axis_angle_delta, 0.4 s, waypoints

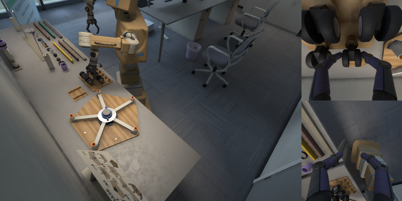R 302 -363 188, 0 0 -100, -100 -9 0, 46, tips 0 -31 146, 0 31 147. L 365 184 67, 31 19 -93, -50 86 0, 45, tips 0 31 146, 0 -31 146. Base. Camera 194 1295 1067, -22 -61 -76, -97 24 9

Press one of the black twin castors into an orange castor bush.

right position: 0.0 0.1 0.0; rotation: 0.89 -0.44 -0.09 0.2; gripper: 4.6; thumb: 0.0 0.0 0.0; index: 0.0 0.0 0.0
left position: 0.0 0.0 0.7; rotation: -0.84 -0.49 -0.23 0.1; gripper: 2.5; thumb: 0.0 -3.8 -1.8; index: 0.0 5.2 -2.9
base: 0.0 0.0 0.0
